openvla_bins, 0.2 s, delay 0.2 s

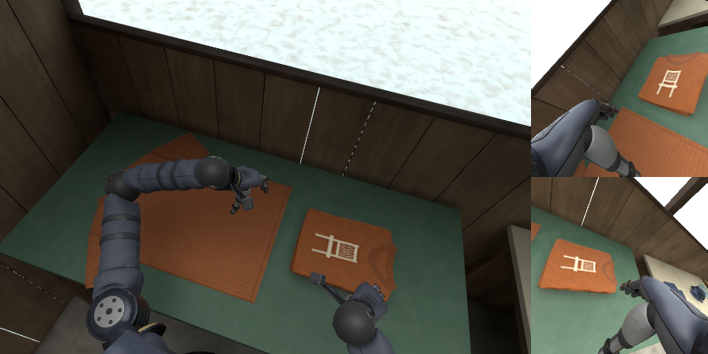R 213 319 777, -8 60 80, 75 -50 44, 96, tips 15 -12 123, 21 106 124, 4 106 125, -13 107 122, -28 104 102. L -45 64 905, -8 60 80, -75 50 -44, 96, tips 15 12 123, 21 -106 124, 4 -106 125, -13 -107 122, -28 -104 102. Base. Camera 1078, 7 -60 -80

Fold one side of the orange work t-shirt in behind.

128 128 128 128 128 128 255 128 128 128 128 128 128 128 128 128 128 128 128 128 128 128 128 128 128 128 128 128 255 128 128 128 128 128 128 128 128 128 128 128 128 128 128 128 107 127 151
